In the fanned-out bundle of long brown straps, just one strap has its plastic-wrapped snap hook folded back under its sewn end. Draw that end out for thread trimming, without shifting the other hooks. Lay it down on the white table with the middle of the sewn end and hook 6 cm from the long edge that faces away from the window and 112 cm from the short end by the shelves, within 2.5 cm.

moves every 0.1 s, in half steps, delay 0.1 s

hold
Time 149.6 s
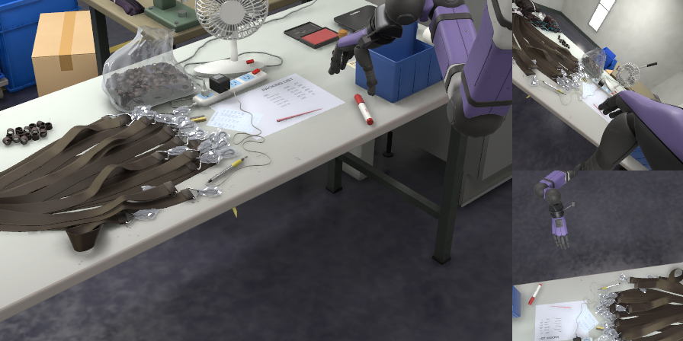C534 R551719652500600501437500578093t515490622i521603619m504605623r487605619l472601598e596693573

E493490
E478466
E459438
E449422
E453429
hold
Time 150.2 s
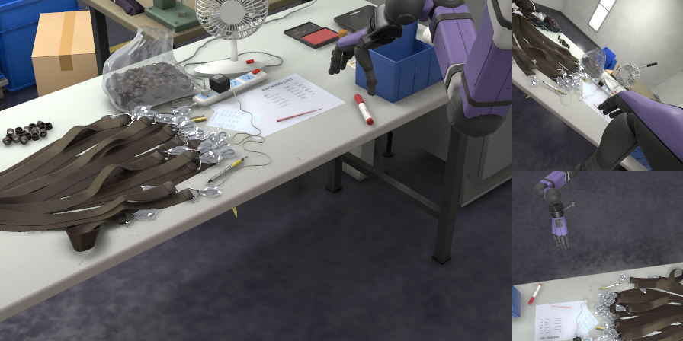C534 R551719652500600501437500578093t515490622i521603619m504605623r487605619l472601598e596693573

hold
hold
hold
hold
hold
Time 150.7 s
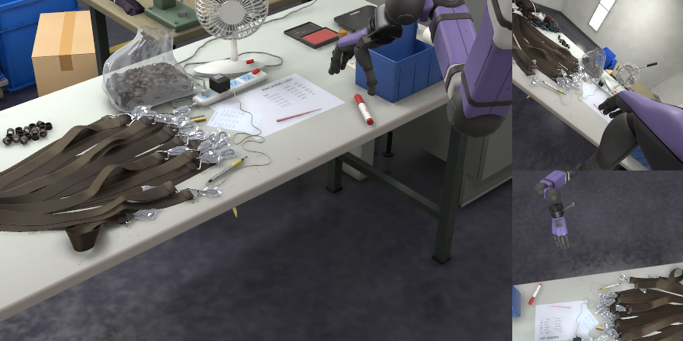C534 R551719652500600501437500578093t515490622i521603619m504605623r487605619l472601598e596693573

hold
B500503500
B500513500
B500528500
B500544500
B500554500
B500557500
